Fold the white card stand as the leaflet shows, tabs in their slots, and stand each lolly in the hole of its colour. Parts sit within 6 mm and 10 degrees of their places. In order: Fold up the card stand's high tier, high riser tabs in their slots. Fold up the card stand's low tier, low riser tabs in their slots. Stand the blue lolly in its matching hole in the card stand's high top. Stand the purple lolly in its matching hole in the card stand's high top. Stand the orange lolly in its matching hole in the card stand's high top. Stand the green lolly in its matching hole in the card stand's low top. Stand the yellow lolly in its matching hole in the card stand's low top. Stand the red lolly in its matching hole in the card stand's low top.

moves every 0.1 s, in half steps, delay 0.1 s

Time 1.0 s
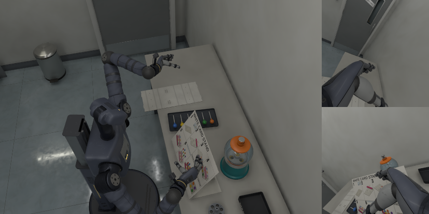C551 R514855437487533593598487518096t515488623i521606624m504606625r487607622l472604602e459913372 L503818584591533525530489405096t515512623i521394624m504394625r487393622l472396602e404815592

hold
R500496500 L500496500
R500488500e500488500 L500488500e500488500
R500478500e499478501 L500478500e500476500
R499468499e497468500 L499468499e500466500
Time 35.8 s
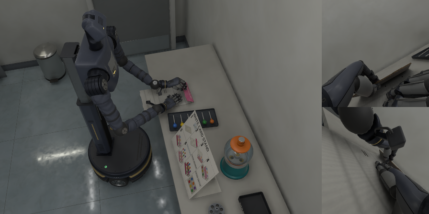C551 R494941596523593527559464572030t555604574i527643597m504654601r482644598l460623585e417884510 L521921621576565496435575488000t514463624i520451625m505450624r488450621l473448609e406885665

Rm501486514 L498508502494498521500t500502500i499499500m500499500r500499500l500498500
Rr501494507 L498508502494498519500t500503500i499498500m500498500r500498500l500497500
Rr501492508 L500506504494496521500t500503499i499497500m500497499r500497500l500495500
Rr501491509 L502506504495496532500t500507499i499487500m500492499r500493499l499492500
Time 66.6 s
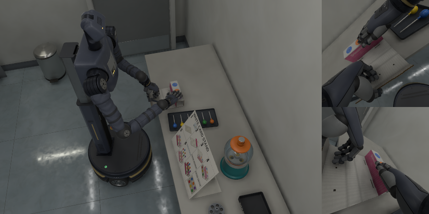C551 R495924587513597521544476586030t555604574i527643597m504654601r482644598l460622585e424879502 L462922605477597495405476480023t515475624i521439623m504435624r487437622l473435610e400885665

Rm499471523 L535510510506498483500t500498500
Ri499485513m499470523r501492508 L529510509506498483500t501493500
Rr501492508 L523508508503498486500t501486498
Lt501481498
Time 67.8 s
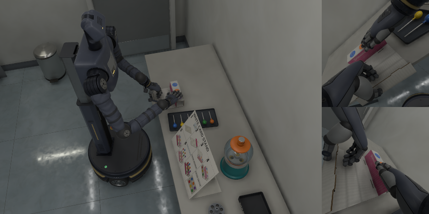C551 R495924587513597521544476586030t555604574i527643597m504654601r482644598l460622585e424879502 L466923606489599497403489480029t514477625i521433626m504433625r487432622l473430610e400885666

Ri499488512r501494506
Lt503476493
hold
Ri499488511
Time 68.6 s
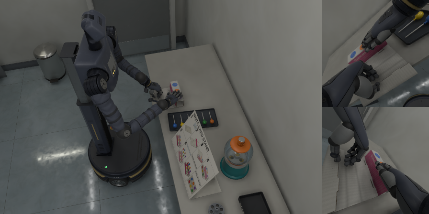C551 R495924587513597521544476587030t555604574i527643597m504654601r482644598l460622585e424879501 L467923606489599497403489480013t516461621i521433626m504433625r487432622l473430610e400885666

L508508505502498498500t501500500
L504510502503498490500t500502501
L500512502506498483500t500504501
L496516502506498479500t500506502
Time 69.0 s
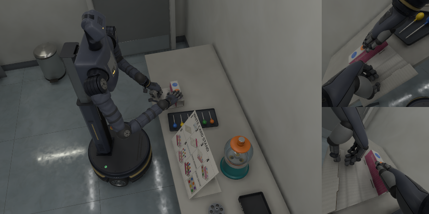C551 R495924587513597521544476587030t555604574i527643597m504654601r482644598l460622585e424879501 L467923606493600498402493479013t516462621i521433626m504433625r487432622l473430610e399884667

L496518502506498479500t499508502
L498516502506500485500t499509503
Rr501495506 L500516502503500490500t499510503
Lt499511503
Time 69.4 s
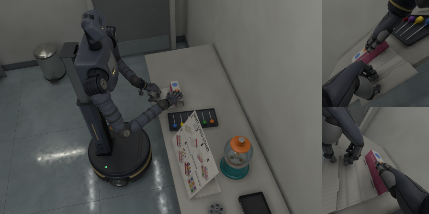C551 R495924587513597521544476587031t555604574i527643597m504655600r482645598l460622585e424879501 L466923606508600502403509479019t516467623i521433626m504433625r487432622l473430610e394884668

Lt499510502
Lt499509501
Rr501495505 Lt500505501
hold
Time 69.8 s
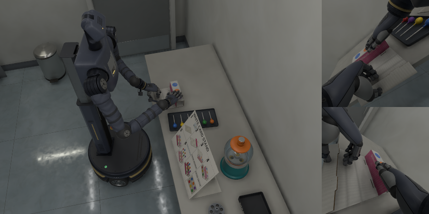C551 R495924587513597521544476586031t555604574i527643597m504655600r482645598l460622585e424879501 L465923605510600501403510479028t515477625i521433626m504433625r487432622l473430610e394884668

Ri499488511 Lt500501501
Lt501498500
Lt501496500
L508512505502498498500t501494499
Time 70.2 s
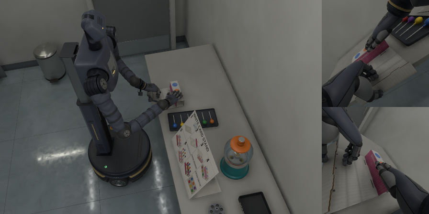C551 R495924587513597521544476586031t555604574i527643597m504655600r482645597l460622585e424879501 L465924605509600501403509480033t514481625i521433626m504433625r487432622l473430610e394884668

L510508505502498502500t501493499
L510500503499498510500t501491499
L516492504499500512500t501491499
L521492506499500512500t501490499e526502499
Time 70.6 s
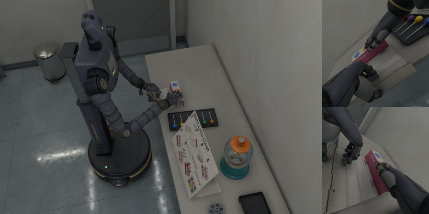C551 R495924587513597521544476586031t555604574i527643597m504655600r482645597l460622585e424879501 L465923605505600501402505479032t515480625i521433626m504433625r487432622l473430610e394884668

Ri499488512r500495505 L525498507499498506500t501488498
L525508507503498494500t501486498
L523516507506498483500t501484497
L517520506507498473500t501481497
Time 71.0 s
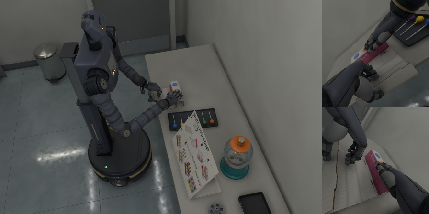C551 R495924587513597521544476586031t555604574i527644597m504655600r482645597l460622585e424879501 L467923606504600501402504480035t515483626i521433626m504433625r487432622l473430610e397884668

Rr501495506 L514520505507498471500t501479496
L510522505507498477500t502476495
L511522507504498482500t503475495
L515522510t504474494
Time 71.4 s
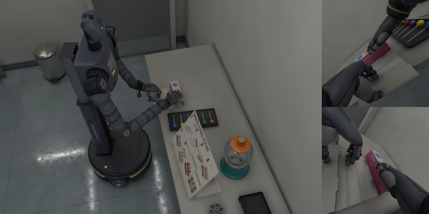C551 R495924587513597520544476586031t555604574i526644597m504655600r482645597l460622585e424879502 L466923605520598504404520480034t513482625i521433626m504433625r487432622l473430610e393883668

Ri500487512 L519522510t504474494
Lt505473494
Lt505473494
L523518510504498496500t506472493
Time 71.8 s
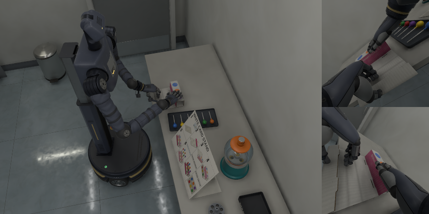C551 R495924587513597520544476586031t555604574i526644596m504655600r482645597l460622585e424879502 L466924605521598503404521480032t513480625i521433626m504433625r487432622l473430610e392883669

L525512511504498502500t506471493
Ri501487512m500470524 L529504511501498506500
L531498511499498508500
Rm501470524r502495505 L529498509499498508500
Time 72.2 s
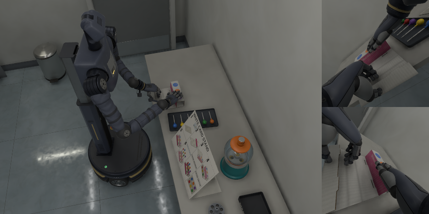C551 R496924587513597520545476586031t555604574i526643597m503655600r482645597l460622585e424879502 L467923606515599503403515479027t514475625i521433626m504433625r487432622l473430610e393884668

Rr502495505 L525504509500498504500t504478493
L519508506500500502500t502490497
Lt498512504
Ri500487513 Lt497520506
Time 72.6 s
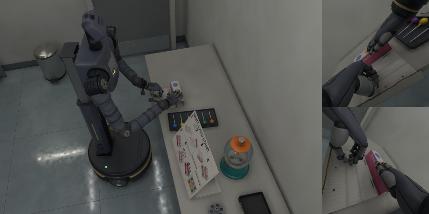C551 R496924587513597521545476586031t555604574i527644596m504655600r483645597l460622585e424879501 L470923607511599502403512479003t519451618i521433626m504433625r487432622l473430610e396884668

Lt497520505
hold
Rr501495506
hold
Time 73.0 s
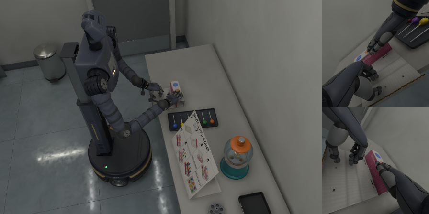C551 R496924587513597521545476586031t555604574i527644597m504655600r483645597l460622585e424879501 L470923607512599502403512479023t516471624i521433626m504433625r487432622l473430610e396884668

Ri500487512 L506506503
Lt500501500
hold
Rr501495505
Rm500470524
Ri500487513 L504500500t500503500i500497500m500497500r500497500l500497500
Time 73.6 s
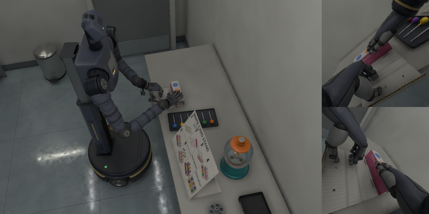C551 R496924587513597521545476586031t555604574i527644597m504655600r482645597l460622585e424879501 L470923607512599503403512479026t515474624i521433626m504433625r487432622l473430610e396884668

Rr501494506 L504482500500500498500t500510500i500490500m500489500r500490500l500490500e506500503
L504460500503502494500m500490500e508498505
Ri500487512 L494454499503502486500e493498505
Ri500486513 L480460496504500478500e477496508
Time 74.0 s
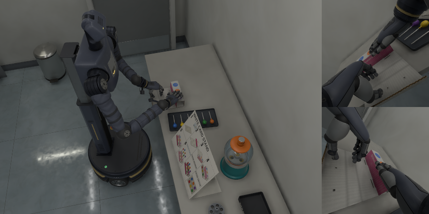C551 R496924587513597521545476586031t555604574i527644597m504655600r482645597l460622585e424879501 L470920607513599503403514479037t515479624i521427626m504427625r487426622l473424610e396884669

Ri500486512 L464476494505500472500
L455490491507500469500
L457502489508500467500
Ri500486513 L463512492508500467500
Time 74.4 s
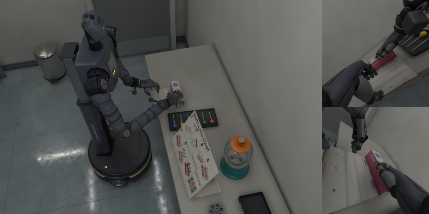C551 R496924587513597521545476586031t555604574i527643597m504655600r482645597l460622585e424879501 L463912606534594507408535481046t515483624i521423626m504423625r487422622l473421610e389882671

L469520493506500466500
L473526493506500466500
L476528495508500465500
L476528495508500465500
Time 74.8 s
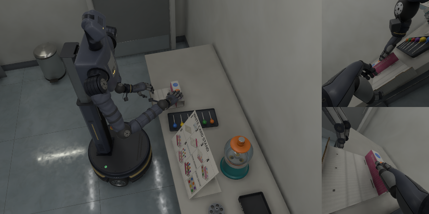C551 R496924587513597521545476586031t555604574i527643596m504655600r482645597l460622585e424879501 L455914604557581512421559483046t515483624i521423626m504423625r487422622l473421610e382881671

L479530494508500467500
L482532496508500467500
Ri500486514 L484534496506500466500
L486536497505500468500
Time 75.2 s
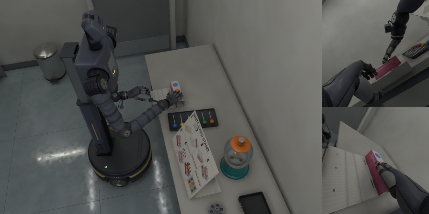C551 R496924587513597521545476586031t555604574i527643596m504655600r482645597l460622585e424879501 L450920603577562516440579488046t515483624i521423626m504423625r487422622l473421610e381882667

Rr501494507 L496540500507500475500
Ri500486513m501470524 L510546501504500480500
L522534504501500488500
L531514507500500500500
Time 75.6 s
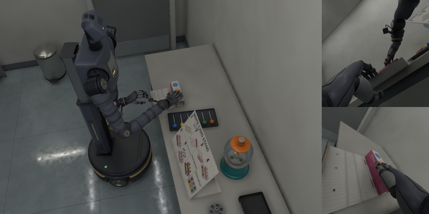C551 R496924587513597521545476586031t555604574i527644597m504655600r482645597l460622585e424879501 L449927603589543518458590491046t515483624i521423626m504423625r487422622l473421610e384885658

Rr501495506 L535502508499500510500
L535498508498500516500
Rr501495505 L537504508498500522500i500499500
Rr501495506 L537512508495500526500i500498500
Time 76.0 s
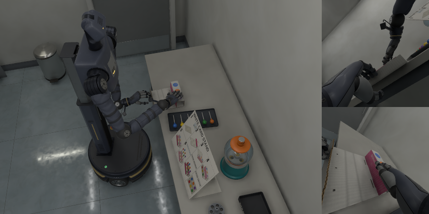C551 R496924587513597521545476586031t555604574i527644597m504655600r482645597l460622585e424879501 L454928604587546517455589491045t515483624i521425625m504423625r487422622l473421610e386885659

L530518505495500526500i500497500
Rr501496505 L522522504495500526500
Rr501494506 L516526504496500522500m500498502
L512528503498500518500i500501500e508500505
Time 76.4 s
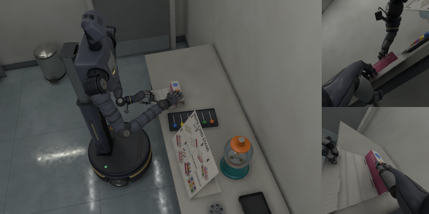C551 R496924587513597520545476586031t555604574i527644597m504655600r482645598l460622585e424879502 L458931604578561516441579488046t515484624i521422625m504422624r487422622l473421610e386885663

Rr501495505 L508526505
Rr501495504 L512524505m501506501
Rr501494505 Li500505500m501508501
Li500507500m501509501
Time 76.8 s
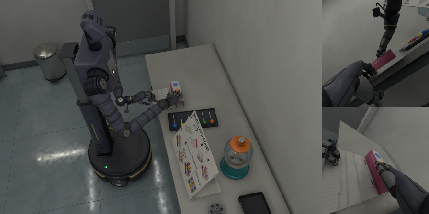C551 R495924587513597520545476586031t555604574i526644597m504655600r482645597l460622585e424879502 L458932604575564516437577487051t515484624i521418625m504416625r487420622l473421610e387884663

Ri500485512 Lm501510501r501503499
Rr501496505 L512510505499500506500i500508500m500512501
L510498505500500500500i500509500m500513501
Ri501486512 L500490502501502492500m500512500
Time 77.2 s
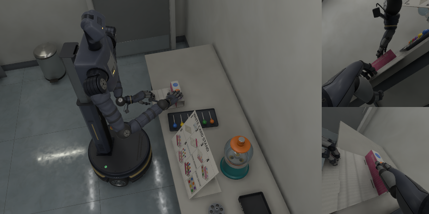C551 R496924587513597520545476586031t555604574i526643596m504655600r482645597l460622585e424879502 L458932604576563516438577487049t515484624i521420625m504418626r488422621l473421610e387885663

Ri501487512r501494507 L486486499504502484500m500509499r499499501
Ri500488512 L476490497504500480500i500501500m500507498
L472494495504500482500i500497500
R487544487 L477490494i500496500m500499499
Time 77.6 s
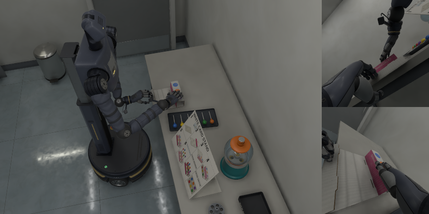C551 R496924587513597520545476586031t555604574i527643596m505655600r483645597l460622585e424879501 L455928604583553517448585489041t515484624i521427625m504429626r487422622l473421610e386885662

R487526489i500486514 L480480496500500502500i500496500m500494500
R489514489i500485514 L486474499497500510500m500493500
R487508489i500487512 L492474497497500514500
R471514485 L488480497499500514500
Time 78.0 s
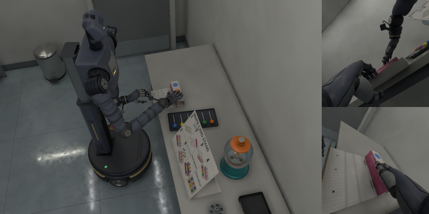C551 R495921587510598517545480587027t555604574i527640601m504651604r483642601l460622585e425879501 L450924603583553517449585489044t515484624i521423625m504425625r487422622l473421610e383884663

R456522483i500493505m501474518r500502498 L478488496498500516500m500499500
R441526484i500496503r499505495 L471492493496500518500
R435528487i501497502m502477516r499505494 L467492492496500518500
R439530488m503478515 L470492495496500516500
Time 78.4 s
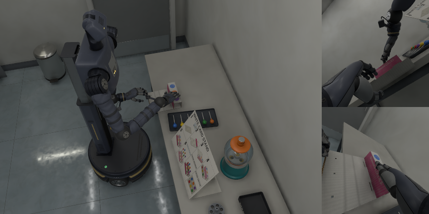C551 R489920585509598515546483587022t555604574i525635605m502647609r483642601l460622585e421879498 L446921602576563516438578488046t515484624i521423625m504423625r487422622l473421610e379882666

R447530488i502498501m505479515 L480496498497500512500
R463534490i502499501m505481514 L496498500497500514500
R479542494i503500500m506482513 L512500501496500518500
Rm507483513 L522502504495500526500
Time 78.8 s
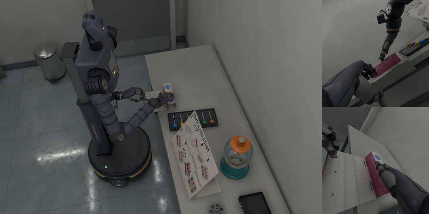C551 R480920583509598515546482587024t555604574i525636604m501649607r482645597l460622585e414880495 L441920601569571514430570486046t515484624i521423625m504423625r487422622l473421610e375880667

R486536497i503499501m507484513 L527504507495500532500
Ri503500500m508484514 L527512507495500532500
Ri503500500m508484514 L523524506495500530500
Ri503500500m509483514 L515528506496500524500
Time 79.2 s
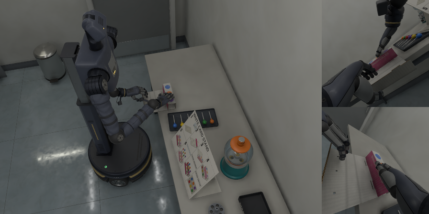C551 R480921583510598516546482587028t555604574i526640600m501652603r482645597l460622585e413880495 L445921602552585511417553483046t515484624i521423625m504423625r487422622l473421610e376880669

Ri503500500m509483515 L512522503496500518500e514504503
Ri503500500 L506512503497500510500
Ri503500500m509482516
Rm509482516r500499501
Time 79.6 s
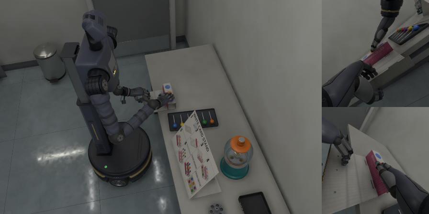C551 R480922583509598516547482587030t555604574i528643598m503654601r482645597l460622585e413880495 L447926602540591508410541482046t515484624i521423625m504423625r487422622l473421610e378880670

Ri501500500 L502502500
Rm509481517
R490534501i499500500r500499502 L500504498501500494500
R488542501 L500510496501502486500
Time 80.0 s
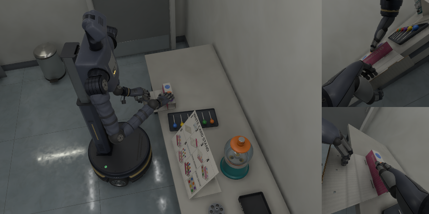C551 R480922583509598515547482587030t555604574i529643597m504654601r482645597l460622585e413880495 L447926602540591508411541482046t515484624i521423625m504423625r487422622l473421610e378880670

R488546501m508480518r500499502 L512512499503502486500
R488550501i498499502m508479519 L530512503503500490500
R490548501m508477520r500499502 L534510506497500506500
Ri498497504r500499502 L529508507494500521500
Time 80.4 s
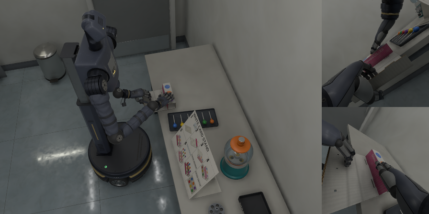C551 R480924583511598518546479586033t555604574i528646594m504657597r483647595l460622585e412880494 L450928602548587510414549484046t515484624i521423625m504423625r487422622l473421610e379881668

Ri498498503m508476522 L521504508495500532500
Ri498497504r499497504 L515502508494500536500
Rm508475522r499497503 L515502508494500538500m500498502
Ri498496505m508474523 L515506506494500538500t500496500i500501500r500505500l500504500e524506501
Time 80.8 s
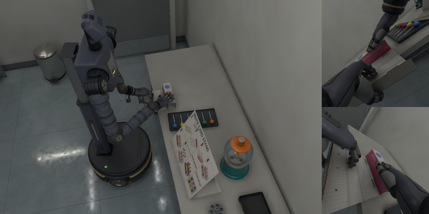C551 R480924583512598519546478586034t555604574i528647593m504657597r482648594l460622585e412880494 L453928602528596506406528482048t515487624i521423625m504425624r487422622l473421610e381882669

Ri498496505m509473524r500496505 L515508508494500538500t500490499i500503500m500499501r500506500l500505500
Ri498496505m509473523r500495505 L515508508494500540500t501484499i500505500m500500501
R490542499i498496505m509472524r500495505 L517508508494500542500t501481498i500507500
Ri498496505m509472524r500496503 L517510508493500544500
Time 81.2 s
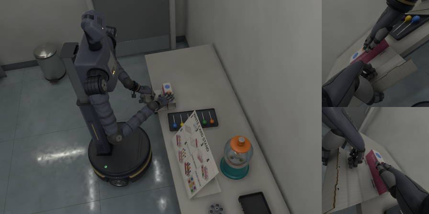C551 R480924583512597519546478586033t555604574i527646594m504656598r482647596l460622585e412880494 L454926602507600501402507481047t515488624i521425624m504426624r487427622l473425610e386883668

Ri498496505m509471524r501495504 L519510508494500542500t501486498i500504500
Rm509470524r501496503 L519508508496500542500t500489499i500502500m500498500
Ri498496504r501496503 L521506508496502540500t500492499i500500501
Ri498495505r500498501 L525504509494502538500t500494500i500498501m500497501
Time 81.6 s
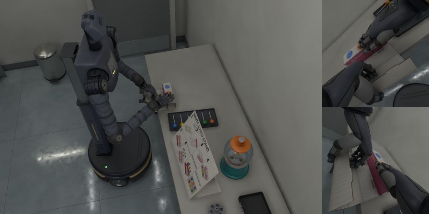C551 R480924583512597519546477586032t555604574i527645596m504655600r482645597l460622585e412880494 L455924603477597495405476482044t515486624i521428624m504426624r487428622l473425610e393885664

Ri498496504r500497501 L531498509t500495500m500497501
Ri498494506r500499499 L539494510502500504500t500494500i500495501e534502498
Rr500500498 L539494512503498492500
Ri497494506r500499499 L529498511503498490500t501485500i501500500
